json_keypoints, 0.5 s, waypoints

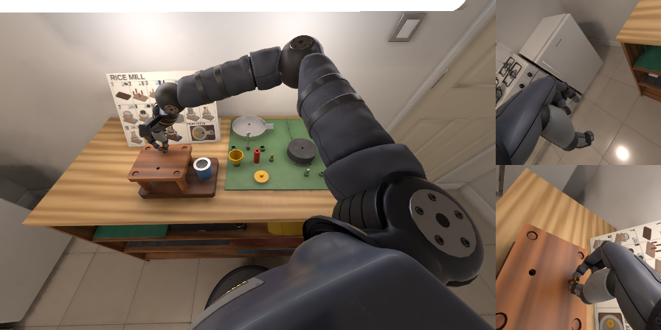R 612 -18 139, 2 0 -100, 75 66 2, 0, tips 15 36 124, 16 56 125, 7 45 63, -10 43 56, -22 42 51. L 300 500 201, 0 0 -100, -88 -48 0, 37, tips 15 -11 124, 15 -83 125, 6 -44 74, -10 -40 66, -21 -39 60. Base. Head -34 52. Camera 113 -42 552, 52 -35 -78, -56 -83 0
{"right": {"points": [609.5, -17.9, 259.3, 604.7, -24.5, 139.2, 619.7, -11.3, 139.5], "thumb": [14.9, 36.3, 124.2], "index": [16.1, 55.7, 125.3], "middle": [6.5, 45.0, 62.9], "ring": [-10.2, 42.6, 56.0], "little": [-21.8, 41.6, 51.0]}, "left": {"points": [300.4, 500.8, 320.6, 275.3, 486.6, 200.6, 325.5, 513.9, 200.5], "thumb": [15.3, -11.2, 124.0], "index": [15.4, -82.8, 125.2], "middle": [6.3, -43.8, 73.9], "ring": [-9.8, -40.3, 66.0], "little": [-21.0, -39.0, 59.5]}, "base": [0.0, 0.0, 0.000], "head": [-0.589, 0.900]}

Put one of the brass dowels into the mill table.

{"right": {"points": [609.6, -17.9, 258.2, 602.9, -26.0, 138.0, 621.4, -9.8, 138.4], "thumb": [14.8, 33.1, 124.1], "index": [14.9, 60.0, 125.4], "middle": [6.5, 45.0, 62.7], "ring": [-10.7, 42.2, 56.5], "little": [-21.1, 40.8, 51.6]}, "left": {"points": [300.7, 500.7, 320.5, 275.5, 486.5, 200.6, 325.8, 513.9, 200.4], "thumb": [15.3, -11.1, 124.0], "index": [15.5, -82.9, 125.4], "middle": [6.3, -43.6, 73.2], "ring": [-9.8, -40.3, 65.8], "little": [-21.6, -39.1, 59.0]}}
